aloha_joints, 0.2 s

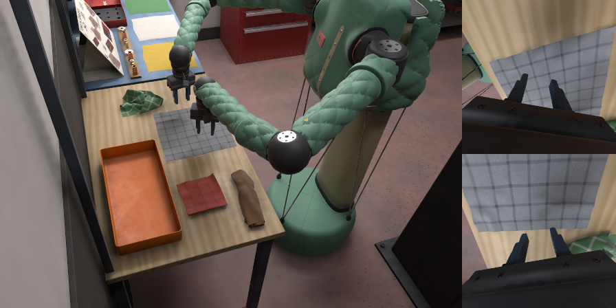R joints 72 49 -84 114 -105 86 -38, 690 -182 917, 1 3 -100, 97 23 2, 44. L joints 87 34 -104 116 81 -77 -33, 646 41 919, -1 0 -100, 90 -44 -1, 44. Torso joints 729. Base. Camera 967 1176 2011, -25 -65 -72, -95 31 5
[1.526, 0.601, -1.810, 2.018, 1.417, -1.348, -0.582, 0.40, 1.255, 0.852, -1.473, 1.997, -1.824, 1.493, -0.659, 0.40, 0.729, 0.000, 0.000, 0.000]

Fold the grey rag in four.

[1.521, 0.621, -1.813, 2.006, 1.415, -1.342, -0.439, 0.40, 1.244, 0.853, -1.474, 2.011, -1.837, 1.503, -0.549, 0.40, 0.732, 0.000, 0.000, 0.000]
